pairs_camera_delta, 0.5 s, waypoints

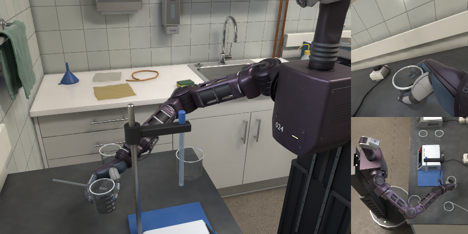R -196 216 798, 4 84 -53, -100 2 -4, 47, tips 15 8 104, 17 67 105, 3 70 105, -11 71 102, -24 66 91. Camera 1546, 0 -90 -44

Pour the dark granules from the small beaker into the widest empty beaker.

position x=+99 y=-69 z=+22 rotation rx=+2.2 ry=-9.2 rz=-10.6 grip=-15 thumb thumb_x=-1 thumb_y=+35 thumb_z=-9 index index_x=+0 index_y=-18 index_z=-4 middle middle_x=+1 middle_y=-12 middle_z=-2 ring ring_x=+0 ring_y=-4 ring_z=+0 little little_x=+1 little_y=-3 little_z=+0
